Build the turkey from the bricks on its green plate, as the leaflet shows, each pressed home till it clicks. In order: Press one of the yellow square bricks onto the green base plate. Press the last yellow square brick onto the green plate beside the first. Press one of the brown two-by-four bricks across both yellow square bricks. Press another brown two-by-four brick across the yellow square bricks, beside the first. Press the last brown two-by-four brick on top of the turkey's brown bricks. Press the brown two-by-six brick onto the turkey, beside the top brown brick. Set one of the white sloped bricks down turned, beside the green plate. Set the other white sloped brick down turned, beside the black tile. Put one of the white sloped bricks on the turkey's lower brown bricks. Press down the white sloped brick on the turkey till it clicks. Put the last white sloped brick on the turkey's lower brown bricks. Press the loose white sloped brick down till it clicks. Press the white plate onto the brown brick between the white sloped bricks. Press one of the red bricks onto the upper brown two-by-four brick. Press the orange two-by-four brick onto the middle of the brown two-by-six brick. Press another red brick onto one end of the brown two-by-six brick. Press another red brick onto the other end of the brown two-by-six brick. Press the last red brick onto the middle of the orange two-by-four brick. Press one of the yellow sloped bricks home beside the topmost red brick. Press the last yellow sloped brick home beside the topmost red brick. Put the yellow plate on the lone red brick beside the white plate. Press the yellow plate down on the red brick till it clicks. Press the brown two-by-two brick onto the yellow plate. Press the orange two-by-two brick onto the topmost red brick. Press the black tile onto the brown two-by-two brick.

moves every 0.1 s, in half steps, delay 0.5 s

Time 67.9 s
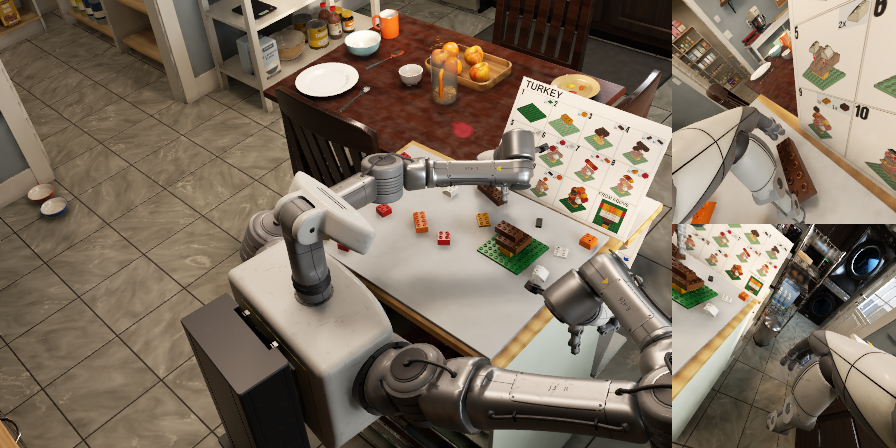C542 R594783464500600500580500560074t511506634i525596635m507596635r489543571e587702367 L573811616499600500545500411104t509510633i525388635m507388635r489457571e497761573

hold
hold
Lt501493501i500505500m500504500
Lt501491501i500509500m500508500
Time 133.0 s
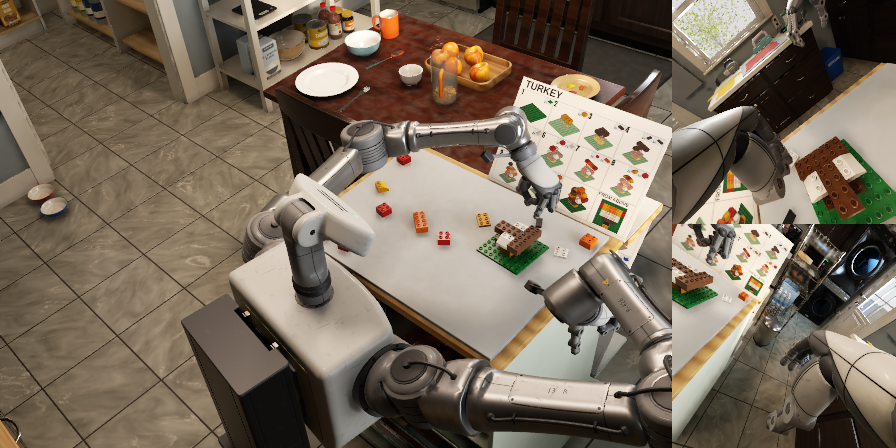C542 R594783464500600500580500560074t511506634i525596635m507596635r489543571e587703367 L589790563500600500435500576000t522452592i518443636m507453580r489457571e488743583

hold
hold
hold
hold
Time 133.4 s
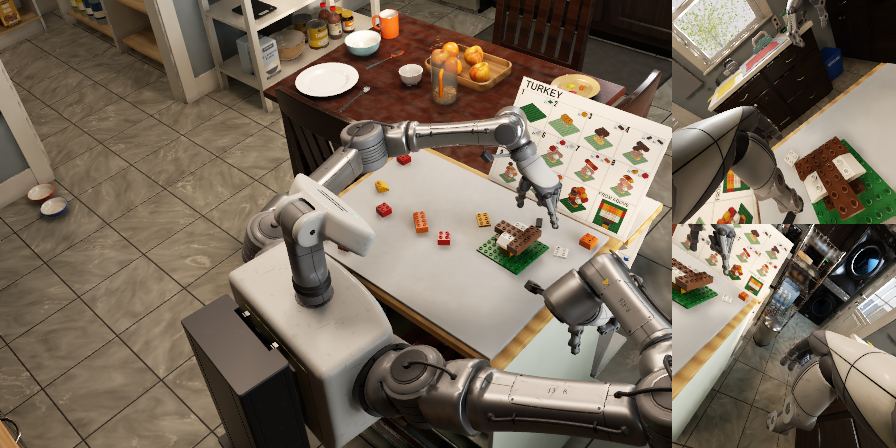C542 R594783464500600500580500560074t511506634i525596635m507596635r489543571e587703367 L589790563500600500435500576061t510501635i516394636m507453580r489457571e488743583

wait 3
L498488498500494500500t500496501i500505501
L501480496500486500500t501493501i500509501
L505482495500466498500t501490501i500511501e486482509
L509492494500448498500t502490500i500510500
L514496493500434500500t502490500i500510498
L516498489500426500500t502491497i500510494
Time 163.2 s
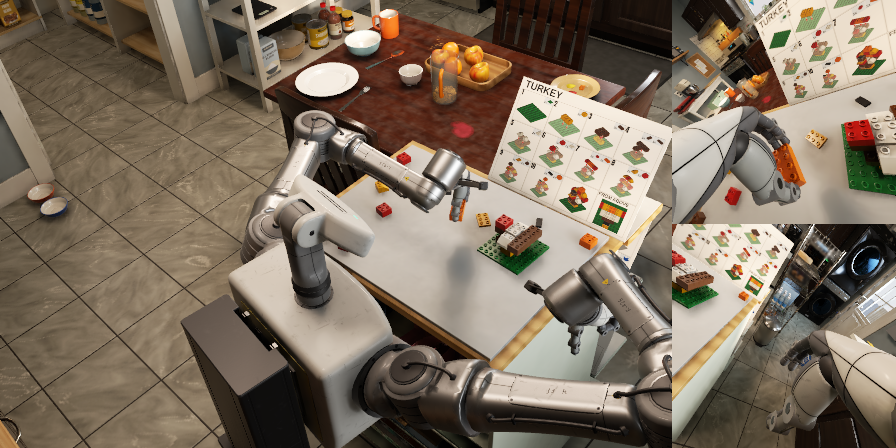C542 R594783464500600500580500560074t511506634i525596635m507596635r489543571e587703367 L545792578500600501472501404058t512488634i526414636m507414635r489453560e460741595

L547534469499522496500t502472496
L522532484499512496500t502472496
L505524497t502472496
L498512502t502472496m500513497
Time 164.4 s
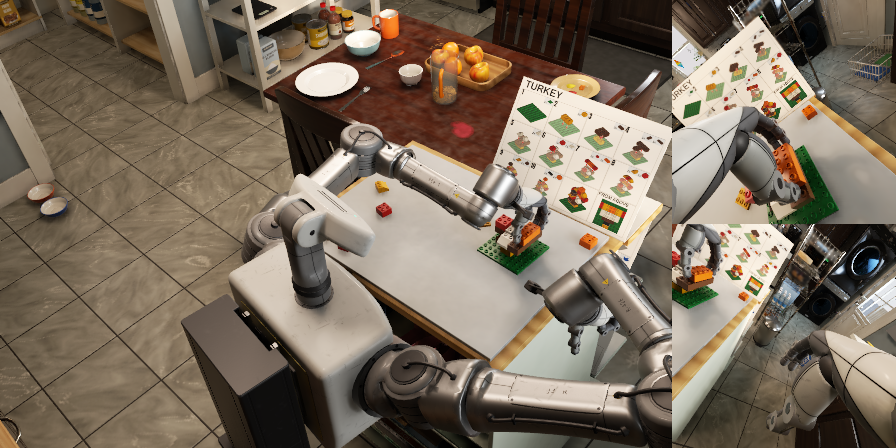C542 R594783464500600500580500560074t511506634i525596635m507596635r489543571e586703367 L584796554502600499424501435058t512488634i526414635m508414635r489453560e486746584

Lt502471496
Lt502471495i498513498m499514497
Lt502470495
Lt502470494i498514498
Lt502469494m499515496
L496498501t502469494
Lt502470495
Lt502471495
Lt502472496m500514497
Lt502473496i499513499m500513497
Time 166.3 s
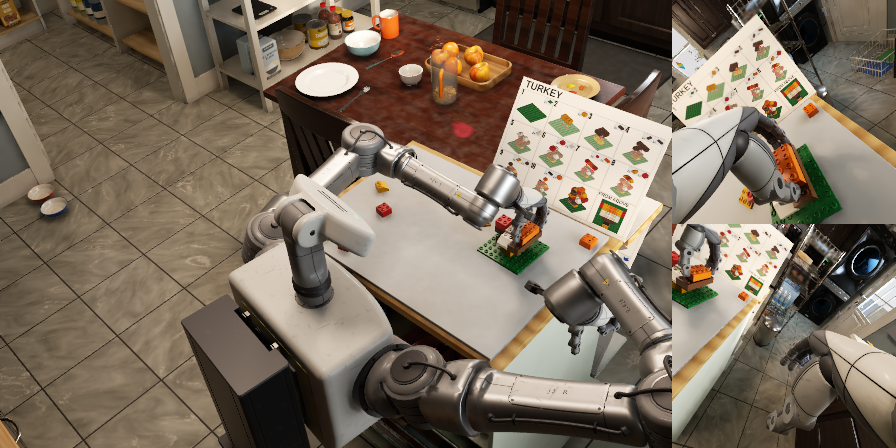C542 R594783464500600500580500560074t511506634i525596635m507596635r489543571e587703367 L583796555500600502424501435058t512488634i525414636m507414635r489453560e486746584

Lt502473496
L496500499t502472496
Lt502472496
Lt502472495
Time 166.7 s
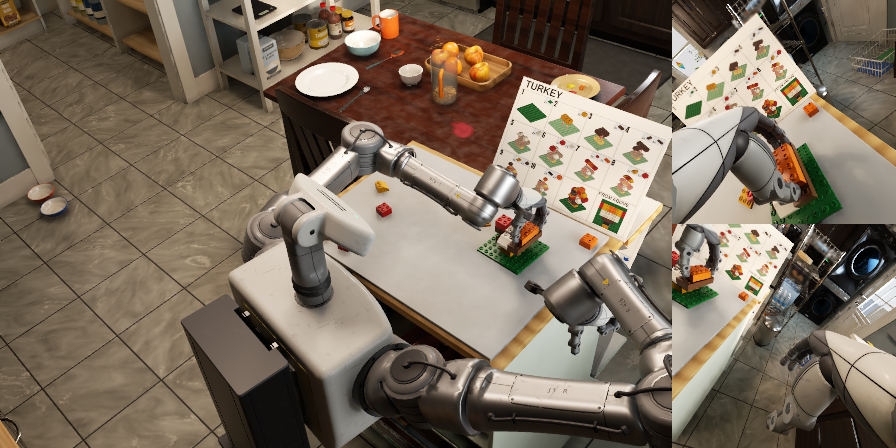C542 R594783464500600500580500560074t511506634i525596635m507596635r489543571e587703367 L583796555500600502424501435058t512488634i526414635m507414635r489453560e486745584

Lt502472495
Lt502472495
Lt502472495m500514497
Lt501472496
L498502502t501472496
L496504501t501473496
L496506501t501473496m499513497
L495510503t502472496
L495512503t502472496
L495514505t502472496
L493516505t502472495
L493520505t502472495
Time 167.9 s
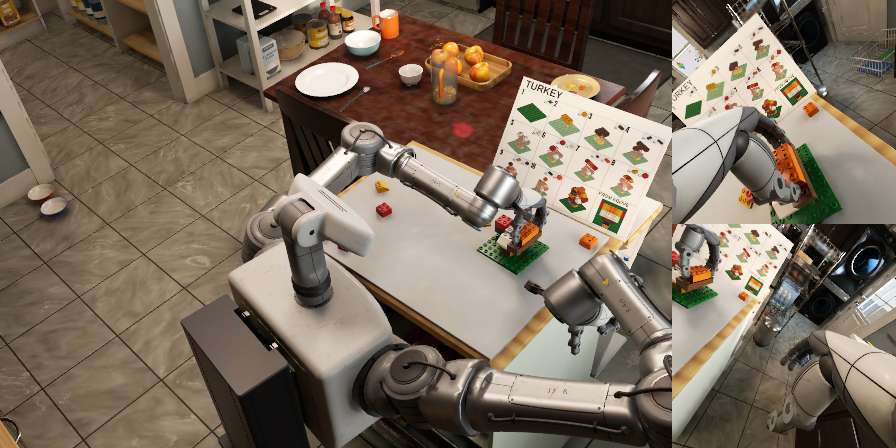C542 R594783464500600500580500560074t511506634i525596635m507596635r489543571e587703367 L583797555500600502424501435058t512488634i526414635m508414635r489453560e486745584

L493522507t502471495i498514498m499514497
L493524507500500502500t502469495i499515498m499515497
L493524507t502469495
Lt502469495
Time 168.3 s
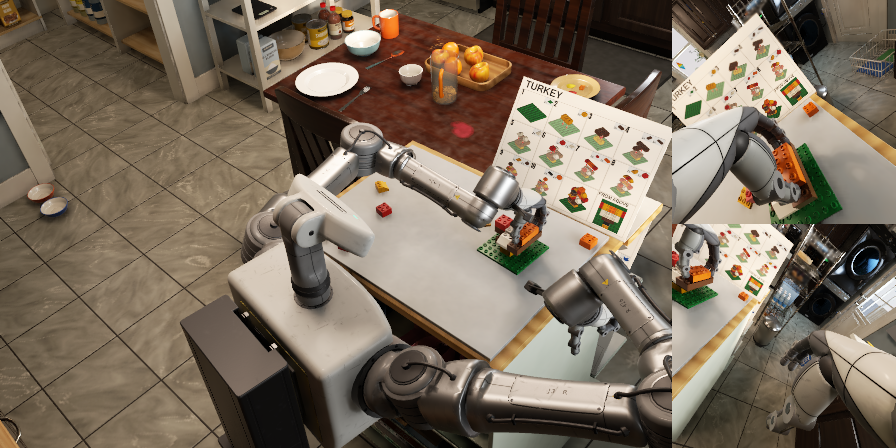C542 R594783464500600500580500560074t511506634i525596635m507596635r489543571e587703367 L583797555500600502424501435058t512488634i526414635m507414635r489453560e486746584

Lt502470495
Lt502470495
Lt502470495
Lt502471495i498514498
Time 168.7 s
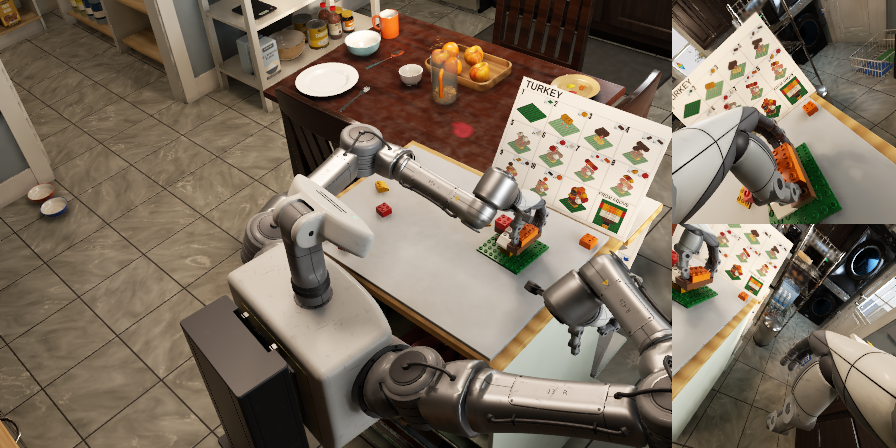C542 R594783464500600500580500560074t511506634i525596635m507596635r489543571e587703367 L583798555500600502424501435058t512488634i526414635m507414635r489453560e486746584

Lt502471495
Lt502471495m499514497
Lt502471496
L493516505t501485499i499507499m500507499
L495508503t500499500i500500501m500500501
L496504501t500501500i500499500m500499500
L498500500
L498492500t500501500i500499500m500499500
L496478499i500499500m500499500
L492458500t499504500i500495500m500495500
L481436502t499506500i500492500m500492500r500502505
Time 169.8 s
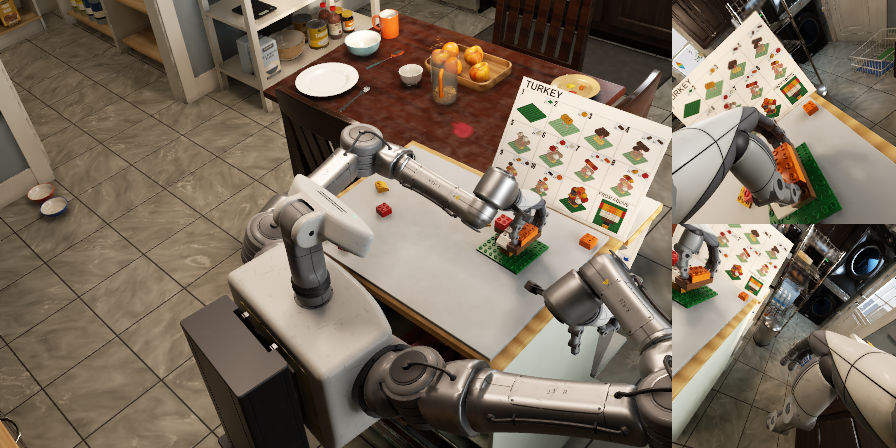C542 R594783464500600500580500560074t511506634i525596635m507596635r489543571e587703367 L583798556500600502424501435060t512490633i526413636m507414635r489453560e486746584

L468436506t499503500
L455456509498500500500r500501506e465470520
L457480510t500499500r500501506
L470496508498500502500r500501505
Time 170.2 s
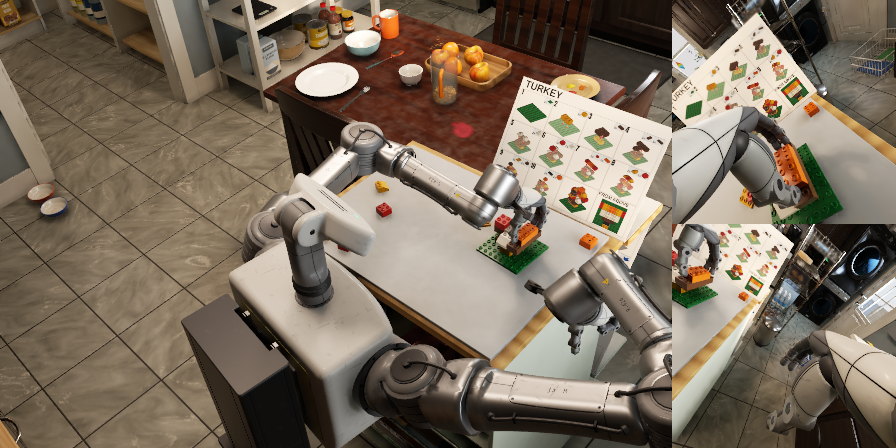C542 R594783464500600500580500560074t511506634i525596635m507596635r489543571e587703367 L583795555500600502424501435063t512491633i526412635m507412635r489453560e486745584

L483504505r500501504
Lr500501502
hold
hold
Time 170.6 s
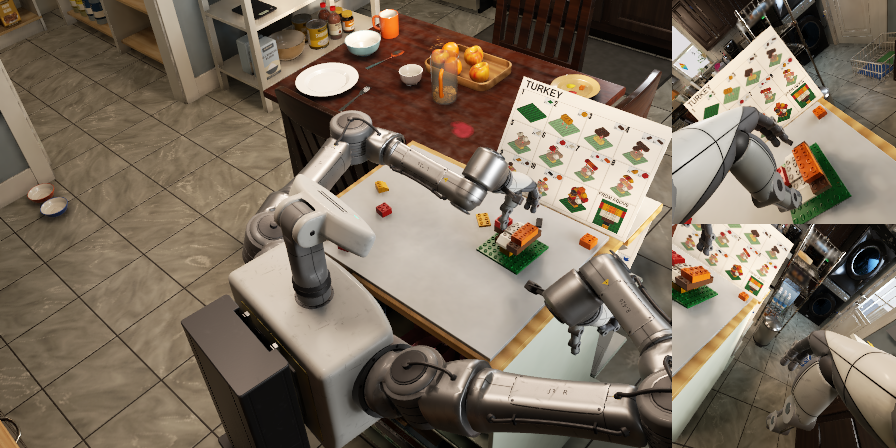C542 R594783464500600500580500560074t511506634i525596635m507596635r489543571e586703367 L576784557500600501424501435075t511495633i526404635m507404635r489455566e481738587

hold
Li499499500m499500500
Lt499503501i497495501m498512498
Lt498509501i494490501m498536480
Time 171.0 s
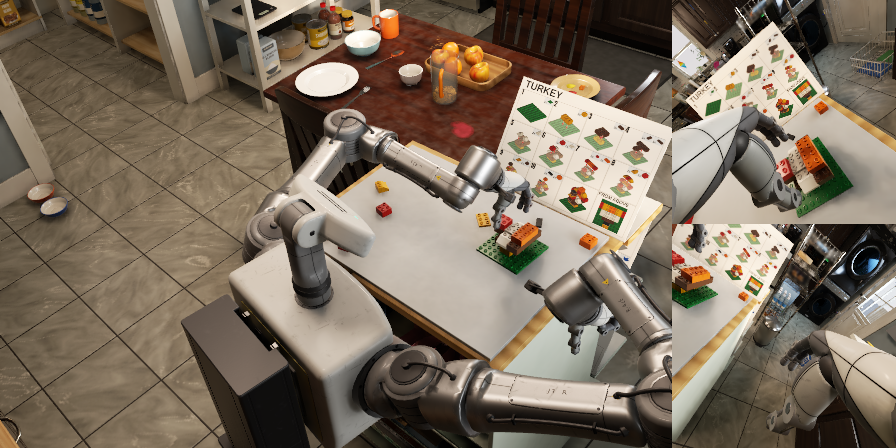C542 R594783464500600500580500560074t511506634i525596635m507596635r489543571e586703367 L573785558500600500424500435074t511495633i526404635m507404635r489456571e477738589

Lt498512500i494490500m500544460
Lt498511499i493490498m501532456
Li496494498m501513471
Lm501503487
Lm500501493
Lm500500495
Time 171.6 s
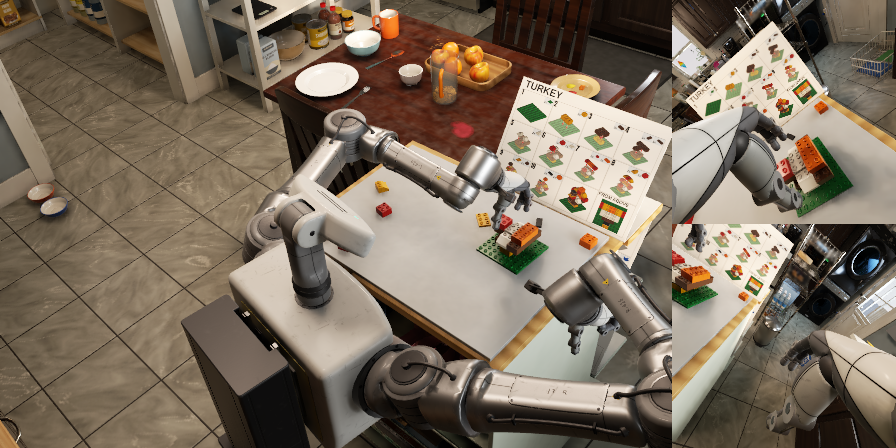C542 R594783464500600500580500560074t511506634i525596635m507596635r489543571e586703367 L573785558499600500424500435073t510499634i523398636m505421630r489457571e477738589

hold
hold
hold
hold
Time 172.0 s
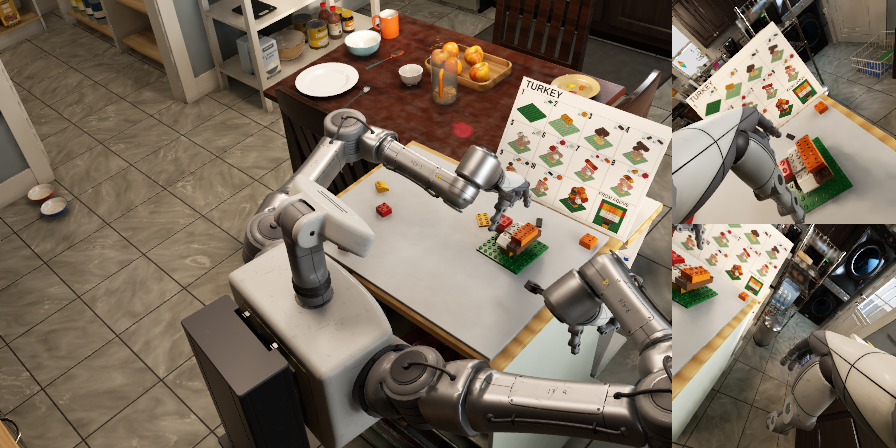C542 R594783464500600500580500560074t511506634i525596635m507596635r489543571e586703367 L573785558499600500424500435072t509509633i516388634m506453585r489457571e477738589

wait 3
L490494500500504498500t501495501i500506501
L479488504500508498500t501492501i500509501
L451484510498516500500t502490501i500511501
L422484515498526500500t502490500i500510500
L396490522500534500500t502490500i500505500
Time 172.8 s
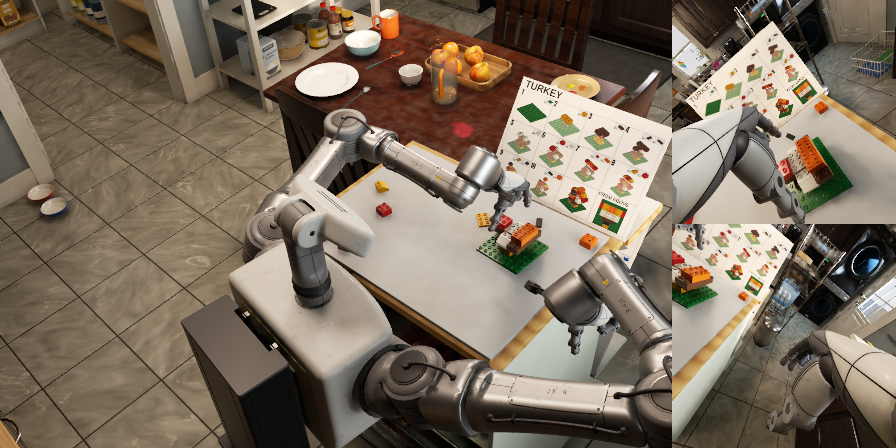C542 R594783464500600500580500560074t511506634i525596635m507596635r489543571e586703367 L573785558499600500424500435073t509510633i516388634m506453580r489457571e477738589

L380496527500540502500t501496500i500504500
L374504526498544502500t501497500i500504500e341474519
L372514525498544502500t500498500
L372524525498544502500t501487500i501513500m500500498r500500498
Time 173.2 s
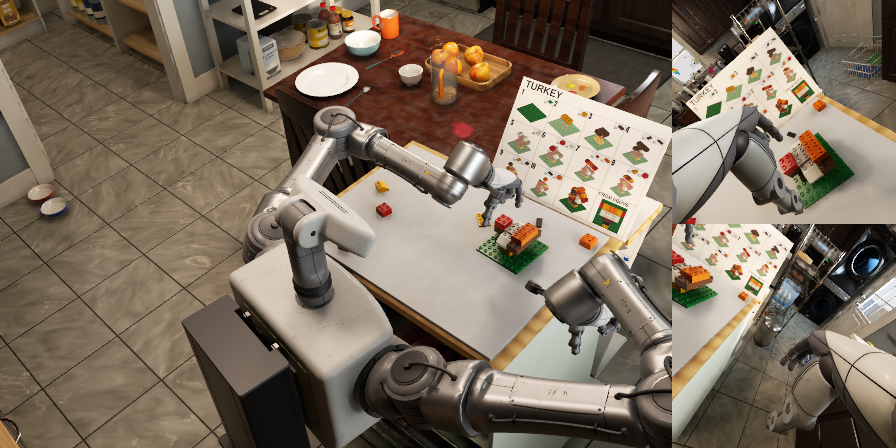C542 R594783464500600500580500560074t511506634i525596635m507596635r489543571e586703367 L566783559500600500419500442058t510500634i516399636m506453580r489457571e471737591

L372532525498544502500t500499500i500501500m501500500r501500500
L372542525498544502500t500495500i500505500r500499500
L372548525498544500500t499505500i499494500m500500501r500500501
L374552526498544500500
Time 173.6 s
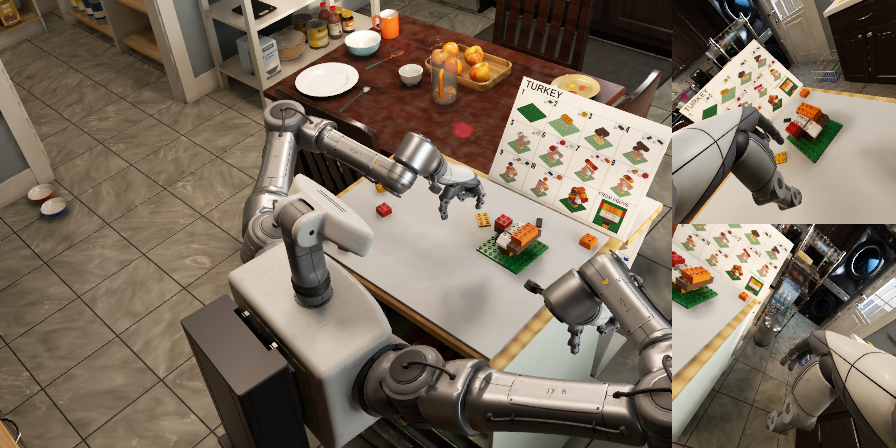C542 R594783464500600500580500560074t511506634i525596635m507596635r489543571e586703367 L541783564500600501405501469048t511493634i516406635m506453580r489457571e441733597

L374552526498544502500
L374550526498542502500
L378542526498542502500
L392530521500538502500
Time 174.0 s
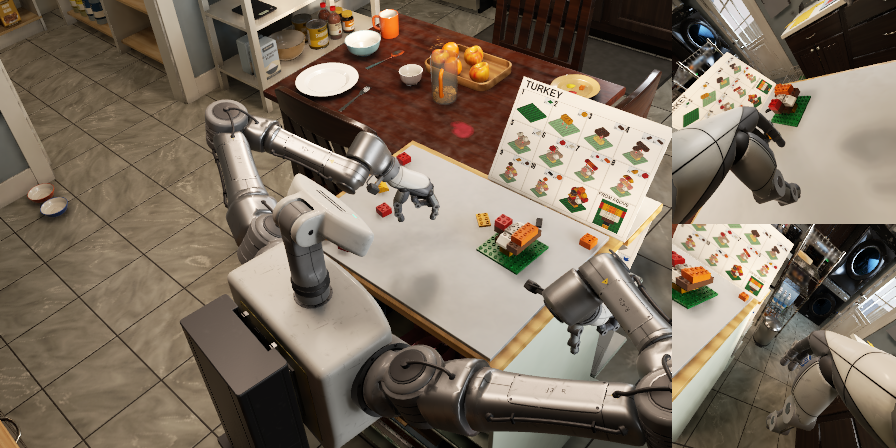C542 R593783464500600500580500560074t511506634i525596635m507596635r489543571e587703367 L514791569500600500400500501039t512488634i517412636m507453580r490456571e407726592

L409520514500532502500
L441510510498522502500
L468502506498512502500
L487500502
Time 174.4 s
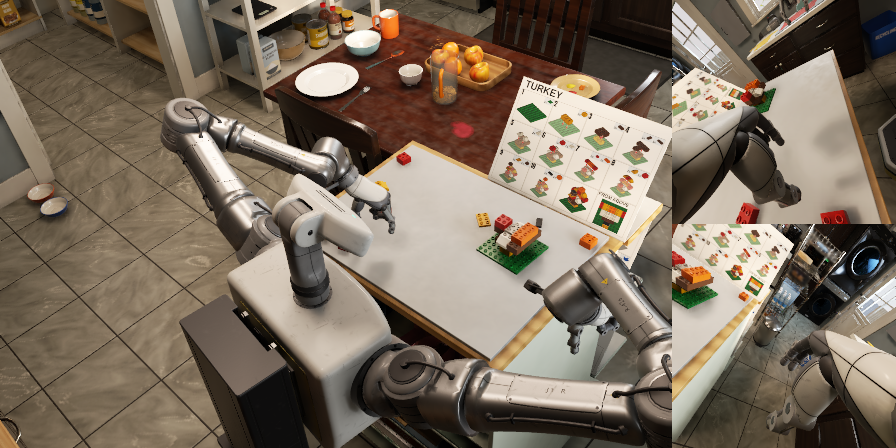C542 R593783464500600500580500560074t511506634i525596635m507596635r489543571e587703367 L488802575501600500405501533045t512491634i516407636m507453580r489457571e387715579

hold
hold
hold
hold
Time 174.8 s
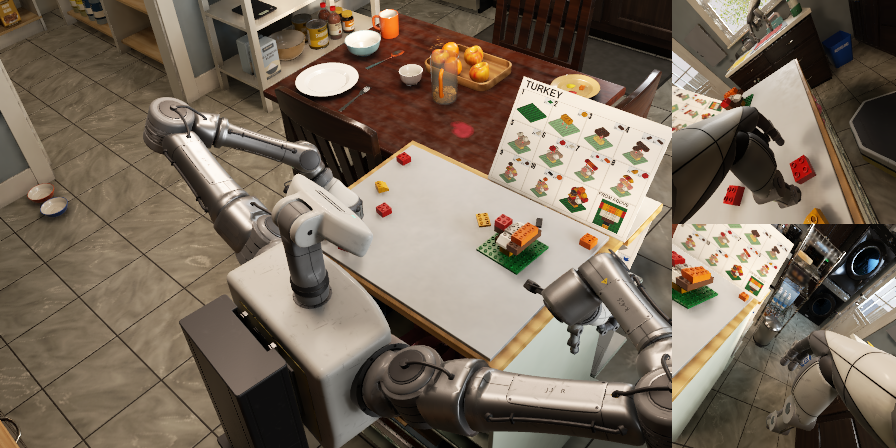C542 R593783464500600500580500560074t511506634i525596635m507596635r489543571e587703367 L472806578501600499414502551045t512491634i516407636m507453580r489457571e380709573

hold
hold
hold
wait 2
L501500496
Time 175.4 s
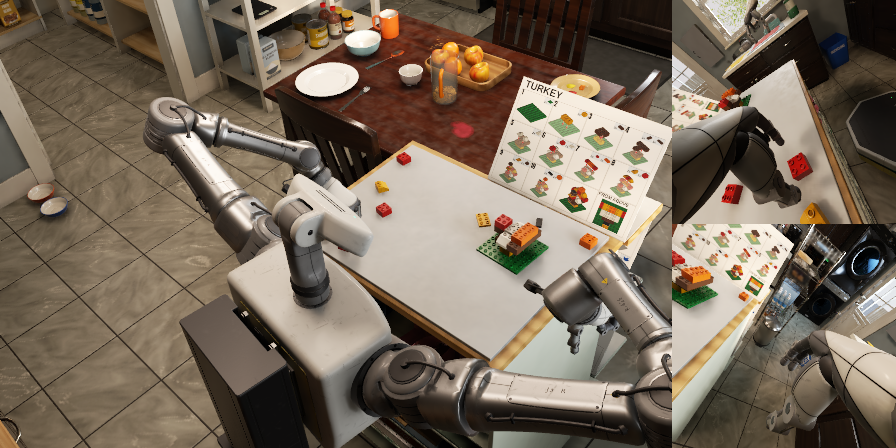C542 R594783464500600500580500560074t511506634i525596635m507596635r489543571e587703367 L471806578500600499414501552045t512491634i516407636m507453580r489457571e380709572

hold
L498498498
hold
L498500498t500501500i500501500
L500510498502500500500t500498500i500504500
L502520498t501494500i500508500
L502526498t501491500i500510500
L500528498t501492500i500511500
L498522498t501492500i500511500
L498512498t501493500i500511500
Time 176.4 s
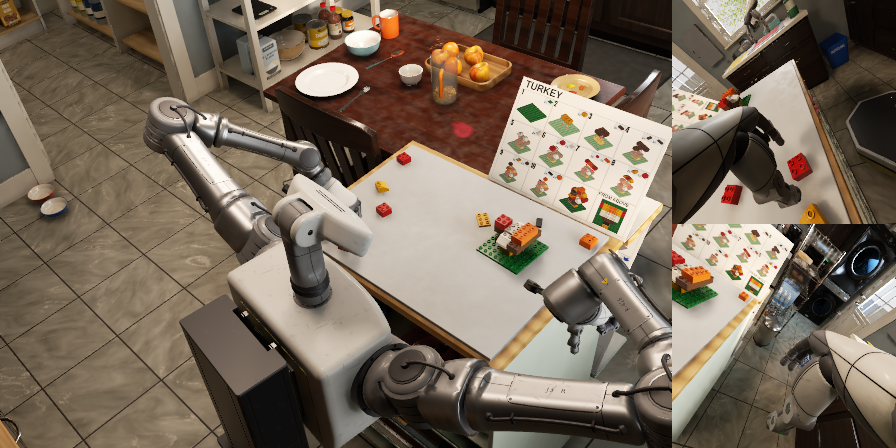C542 R593783464500600500580500560074t511506634i525596635m507596635r489543571e587703367 L471806578500600499414501552045t512491634i516407636m507453580r489457571e380709573

Lt501492500i500506500
L498500498t501492500i500507500
Lt501490500
Lt500496499i500507499
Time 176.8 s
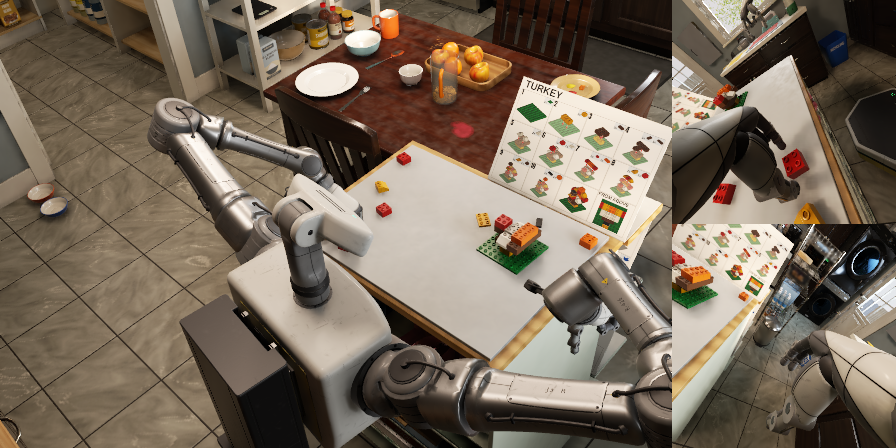C542 R594783464500600500580500560074t511506634i525596635m507596635r489543571e587703367 L471812578500600500414500552032t513484634i516418636m507453580r489457571e382711575

Lt501489497i502514496m500500497r500500497
Lt501482494i503522492
Lt502479494i504521492m500500496r500500497
Lt502477493i504522492m500500497r500500497
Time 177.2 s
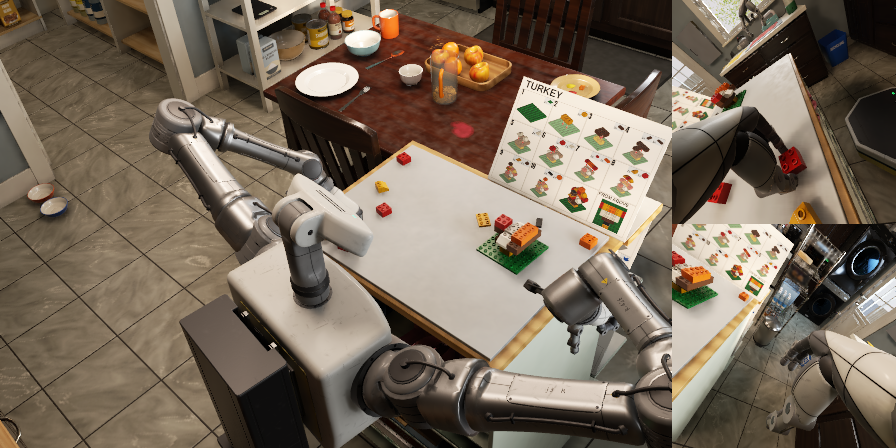C542 R593783464500600500580500560074t511506634i525596635m507596635r489543571e587703367 L471814578500600500414500552018t514475635i516428636m507453580r489457571e383712576

Lt502476493i504521493m500500497r500500497
Lt502477494i503521493m500500497r500500497
L498496498t502478494m500500497r500499497
L500484498t502477494m500500497r500499497
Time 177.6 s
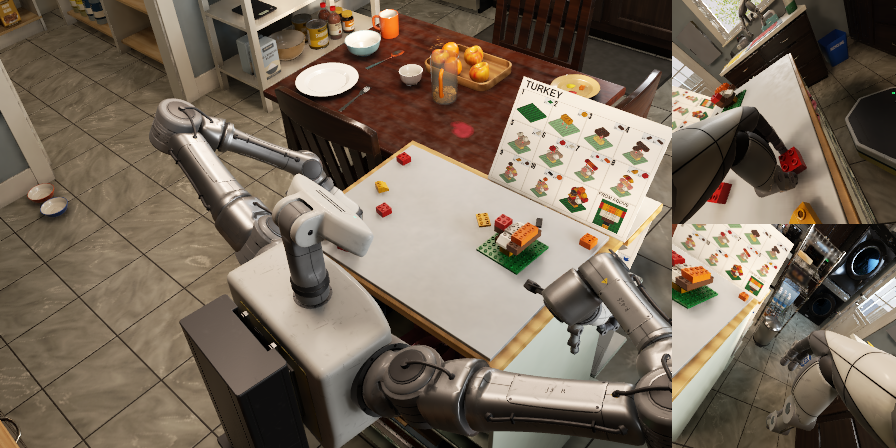C542 R594783464500600500580500560074t511506634i525596635m507596635r489543571e587703367 L471814578500600500414500552015t515473634i516431635m507453578r489457569e383712576

L509466496t502477493m500500497r500499497
L529440489500502500500t502477493m500500497
L553418482500504500500t502477493i503522492m500499497r500499498
L581410474500506502500t502478494
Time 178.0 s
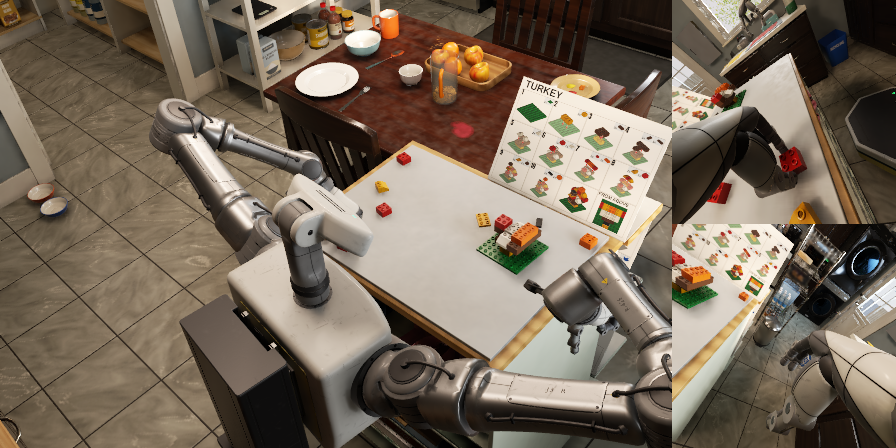C542 R593783464500600500580500560074t511506634i525596635m507596635r489543571e587703367 L471814578500600500414500552015t515473634i518431636m507453574r489456565e383712576

L604412468500510500500t502478494m500499499r499498499
L613436466500510500500t502478494e578528557
L615460464500510500500t502478494e596536562
L618480463500510500500t502478494e610542561
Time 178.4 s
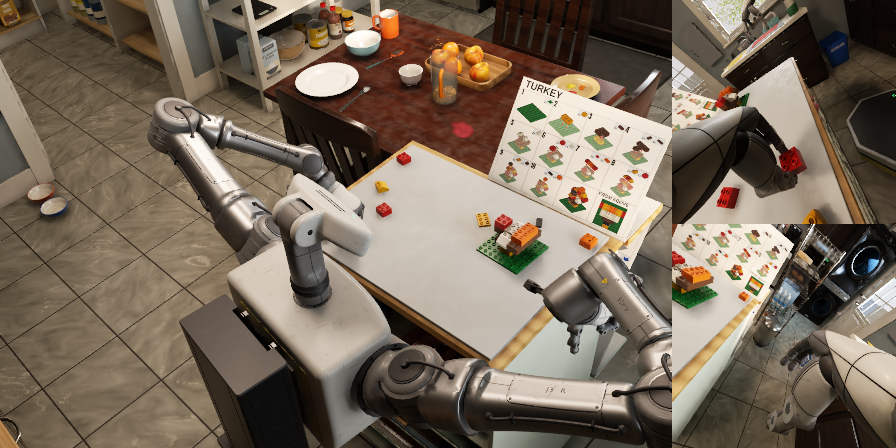C542 R593783464500600500580500560074t511506634i525596635m507596635r489543571e587703367 L473809578500600500415500552015t515473634i517431636m507453570r489455562e382710575

L616494462500510498500t502478494e618540552
L616498462500510498500t502478494e624534541
L614500462500510498500t502478494
L616500462500510498500t502478494
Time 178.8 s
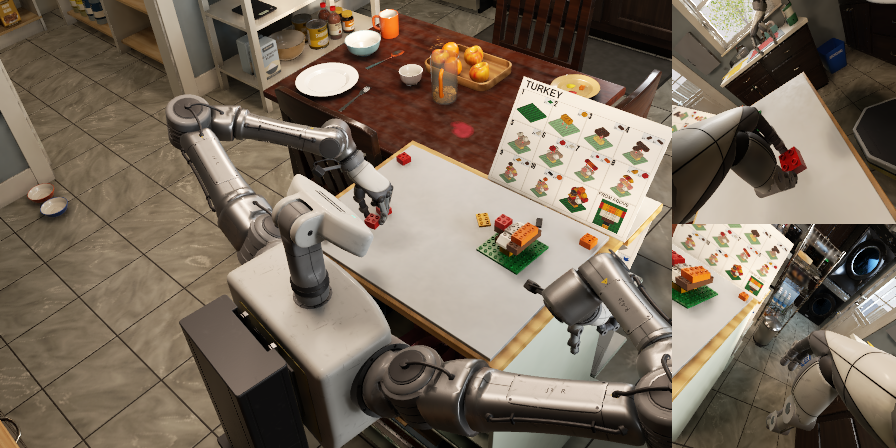C542 R594783464500600500580500560074t511506634i525596635m507596635r489543571e587703367 L494789571499600500418499557015t515473634i517431636m507452568r489453560e392714583

L615500464501510496500t502478494
L615500464501510496500t502478494
L613500464500510498500t502478494e629518489
L613500466500510498500t502478494
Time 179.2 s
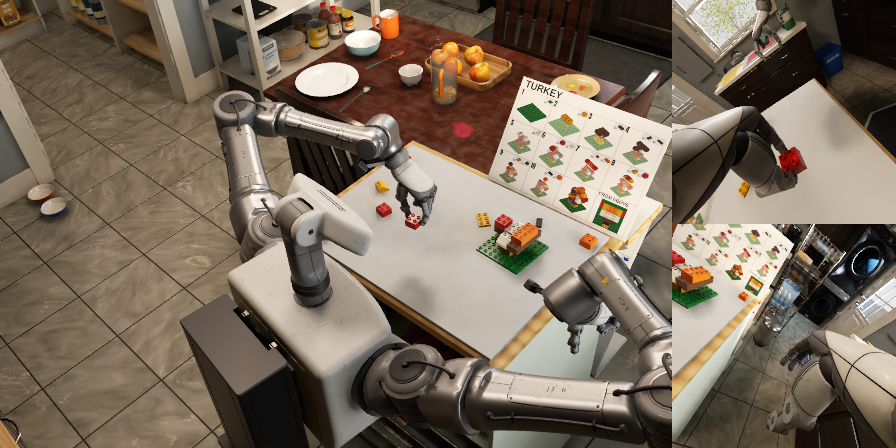C542 R594783464500600500580500560074t511506634i525596635m507596635r489543571e587703367 L520787564498600500423498564015t515473634i517431636m507452568r488453560e418722594

L607502467503510496500t502478494
L587508473501508496500t502478494
L565514481500504498500t502478494
L535530491500502498500t502478494
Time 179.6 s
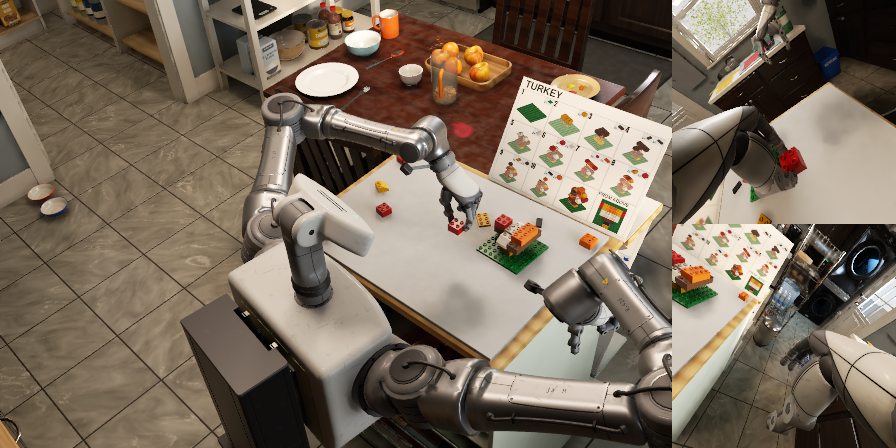C542 R594783464500600500580500560074t511506634i525596635m507596635r489543571e587703367 L546787556498600500428499569015t515473634i517431636m507452568r488453560e445729597

L513542497t502478494
L500536502t502478494
L498520502t502478494
L496508501t502478494
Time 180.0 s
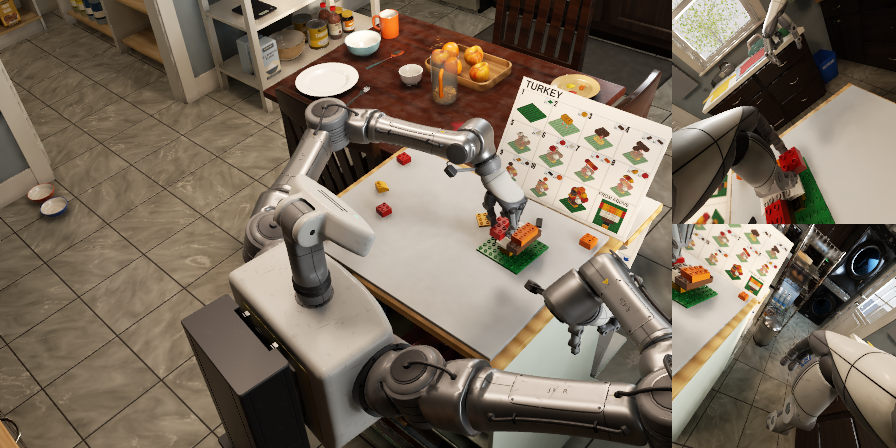C542 R594783464500600500580500560074t511506634i525596635m507596635r489543571e587703367 L568787549498600500433499575015t515473634i517431636m507452568r488453560e469732592

L496502499t502478494
Lt502478494
Lt502478494
Lt502478494
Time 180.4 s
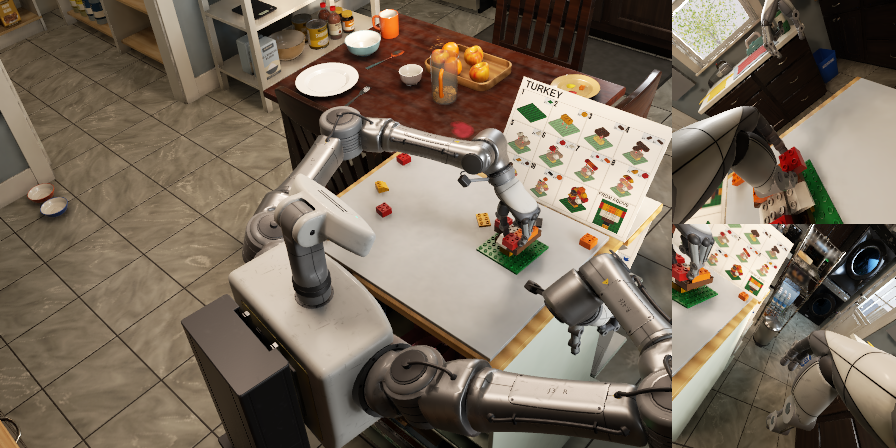C542 R594783464500600500580500560074t511506634i525596635m507596635r489543571e587703367 L574794548499600500434499575015t515473634i517431636m507452568r488453560e475737590

Lt502478494
Lt502478494
Lt502478494
Lt502478494
Lt502478494
Lt502478494
Lt502478494
Lt502478494
Lt502478494
Lt503478494
Lt503478494
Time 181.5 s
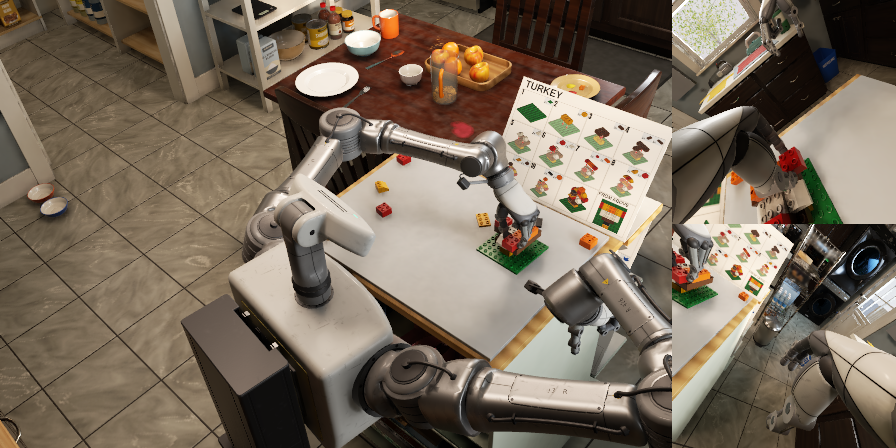C542 R594783464500600500580500560074t511506634i525596635m507596635r489543571e587703367 L574796548499600501434499575015t515473634i517431636m507452568r488453560e475738590

Lt503478494
Lt503478494
L498500502t503478494
L499502506498500498500t503478494
L501502506498498498500t503478494
Lt503478494
L500500502t503478494
L498500500t503478494
L498502500t503478494
Lt503478494
L498502500t503478494
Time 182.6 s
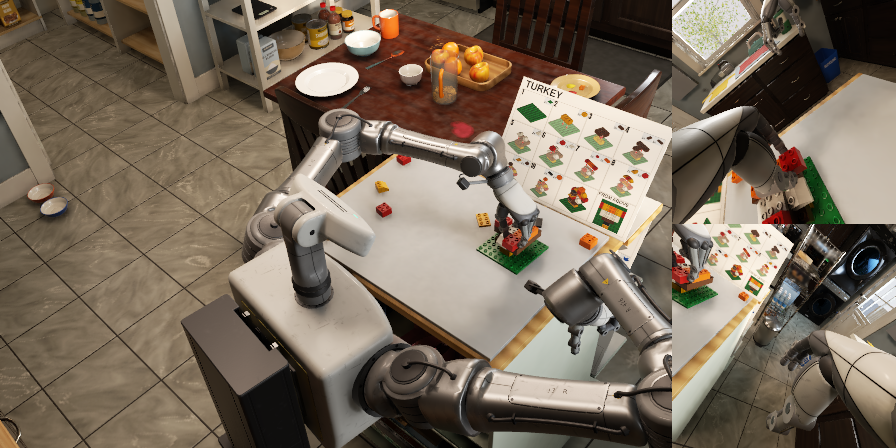C542 R594783464500600500580500560074t511506634i525596635m507596635r489543571e587703367 L574796549500600500433500575015t515473634i517431636m507452568r488453560e474738590

Lt503478494
hold
hold
hold
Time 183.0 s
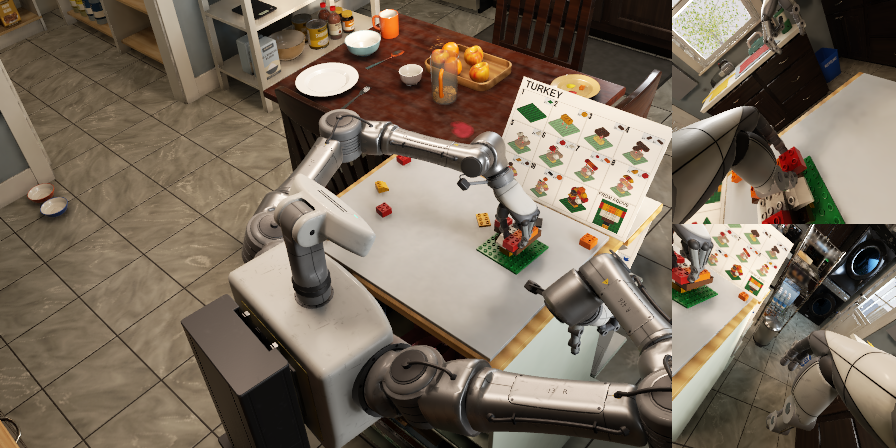C542 R594783464500600500580500560074t511506634i525596635m507596635r489543571e587703367 L574797549500600500433500575015t515473634i517431636m507452568r488453560e475739590

hold
L496502501
L496504501
L498506502e506500499
L498508502
L496508501
L496508501
hold
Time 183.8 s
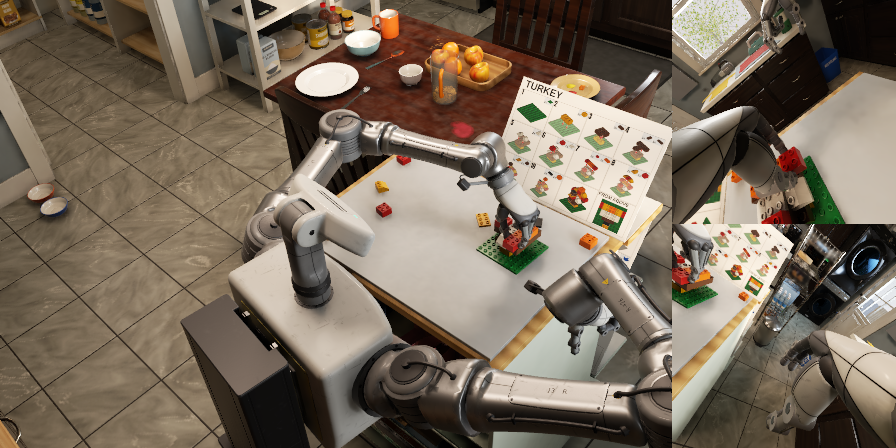C542 R594783464500600500580500560074t511506634i525596635m507596635r489543571e587703367 L574797549500600500433500575015t515473634i517431636m507452568r488453560e475739590

hold
hold
hold
hold
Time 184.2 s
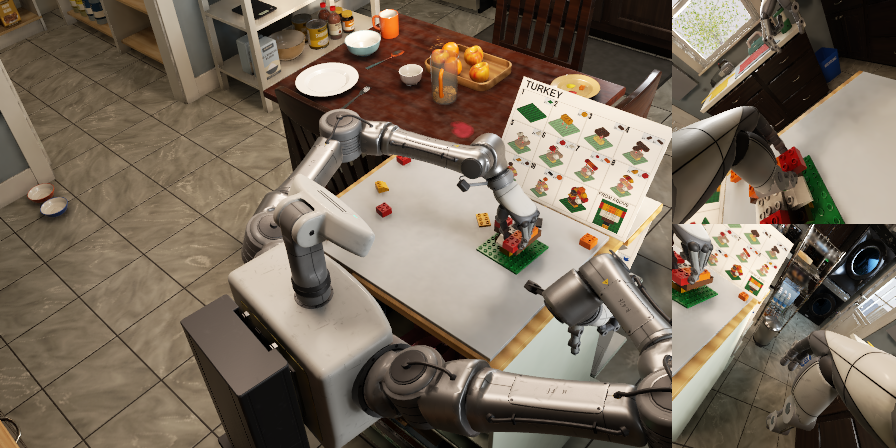C542 R594783464500600500580500560074t511506634i525596635m507596635r489543571e587703367 L574798549500600500433500575015t515473634i517431636m507452568r488453560e475739590

L496504501t501489498i501512497
L496502501t500500499i500501500
L496500501t500501500i500499500
L498498500
L498492500t500501500i500500499
L496482499i500499500
L496466501t499504500i500495500m500500501
L493456503500498500500t499507500i500489500m500501506r500502505
L479460512500492500500t499509500i500488500r500501505
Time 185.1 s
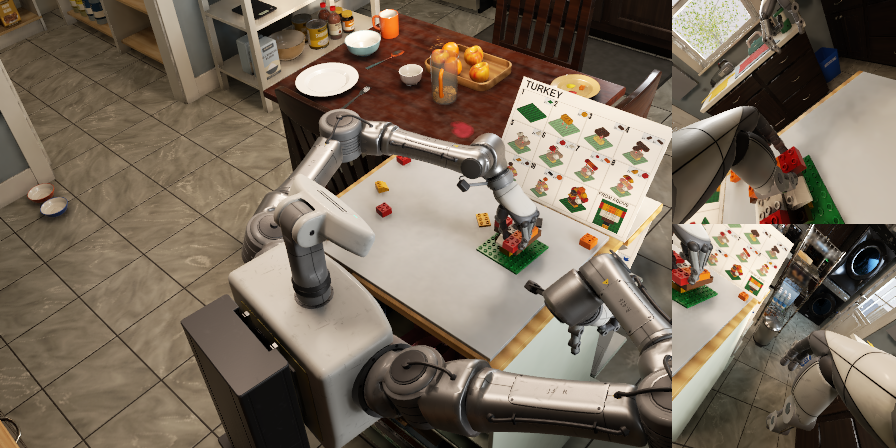C542 R594783464500600500580500560074t511506634i525596635m507596635r489543571e587703367 L574798549500600500433500575018t514475634i516429636m507452568r488453560e475739590

L462470525500482500500t499510500i500489500m500500507r500501506
L438484545500468500500t498510500i500490500m500500506r501501505e424472523
L416494561500458500500t499508500i500492500m500500505r501501505
L404498570500452500500m500500503r500502504
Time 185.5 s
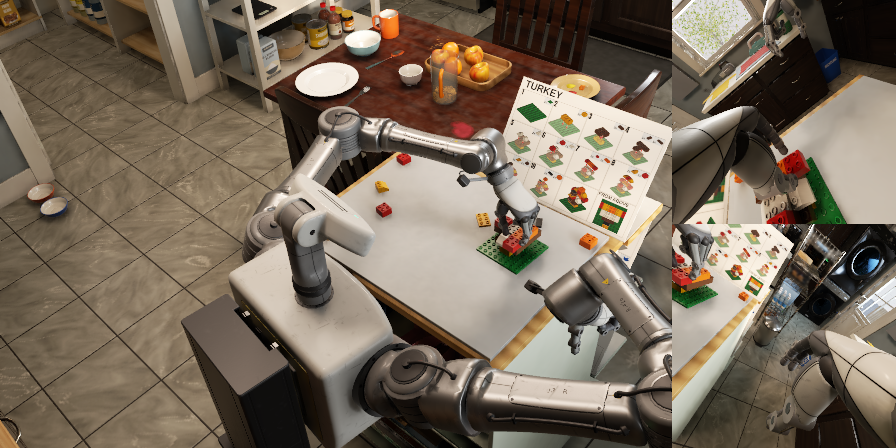C542 R594783464500600500580500560074t511506634i525596635m507596635r489543571e587703367 L574793549500600500433500574022t514477634i517426636m507452569r488453560e474737590

L399500575500448500500t500501500r500501502
L399502575500448500500t500499500m500500501
L399502574500448500500
L399510574500448500500
